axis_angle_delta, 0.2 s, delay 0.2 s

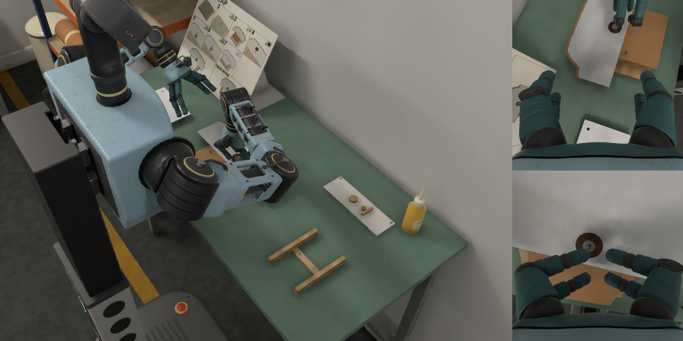R 394 98 889, 0 0 -100, 31 -95 0, 18, tips 19 -17 109, 19 17 109, -19 17 109, -19 -17 109. L 391 317 970, 21 -62 -75, -95 -31 -1, 112, tips 19 66 131, 19 -66 131, -19 -66 131, -19 66 131. Base. Camera -197 -825 2004, 40 56 -73, 81 -58 0

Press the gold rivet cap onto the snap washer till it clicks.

right position: 5.1 -9.0 0.2; rotation: -0.02 0.02 1.00 18.5; gripper: 1.8; thumb: 0.0 0.0 0.0; index: 0.0 0.0 0.0; middle: 0.0 0.0 0.0; ring: 0.0 0.0 0.0
left position: 0.0 -0.1 0.0; rotation: 0.99 0.13 0.07 0.1; index: 0.0 0.0 0.0; middle: 0.0 0.0 0.0; ring: 0.0 -0.1 0.0
base: 0.0 0.0 0.0
